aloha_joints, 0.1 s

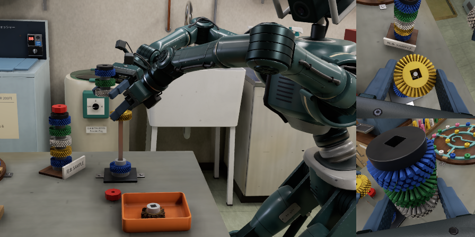R joints 109 42 -115 96 -93 13 17, 619 -80 207, 64 65 -42, 71 -70 0, 57. L joints 118 32 -117 102 -102 39 52, 574 54 185, 60 -37 -71, -50 -87 3, 56. Torso joints 310. Base. Camera 591 1238 520, -14 -95 -28, -99 13 4
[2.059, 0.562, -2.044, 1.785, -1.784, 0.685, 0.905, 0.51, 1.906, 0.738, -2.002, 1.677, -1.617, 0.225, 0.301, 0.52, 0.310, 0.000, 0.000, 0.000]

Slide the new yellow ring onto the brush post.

[2.040, 0.561, -2.051, 1.790, -1.821, 0.675, 0.931, 0.42, 1.907, 0.739, -2.002, 1.678, -1.619, 0.225, 0.302, 0.43, 0.310, 0.000, 0.000, 0.000]
